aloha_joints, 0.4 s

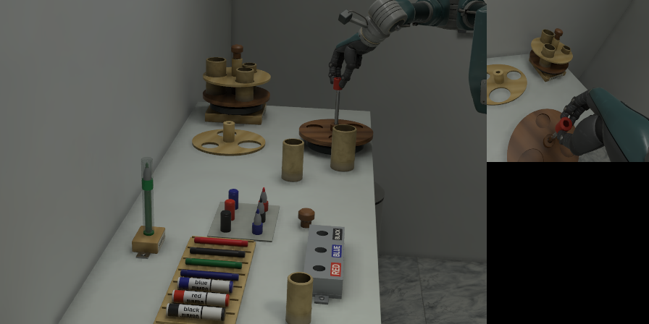R joints 81 49 -81 130 -133 102 -64, 491 -118 176, 14 17 -97, 79 -61 1, 15, tips 16 32 124, 24 63 125, 5 60 125, -10 43 56, -22 42 51. Torso joints 715. Base. Camera -294 1729 723, 46 -81 -36, -86 -50 2
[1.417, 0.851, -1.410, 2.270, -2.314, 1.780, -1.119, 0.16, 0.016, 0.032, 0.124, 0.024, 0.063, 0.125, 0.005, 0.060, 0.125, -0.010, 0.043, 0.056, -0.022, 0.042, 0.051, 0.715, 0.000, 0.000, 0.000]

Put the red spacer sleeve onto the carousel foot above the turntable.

[1.396, 0.853, -1.427, 2.269, -2.343, 1.765, -1.111, 0.00, 0.017, 0.046, 0.120, 0.022, 0.054, 0.123, 0.005, 0.053, 0.122, -0.010, 0.043, 0.056, -0.022, 0.042, 0.051, 0.715, 0.000, 0.000, 0.000]
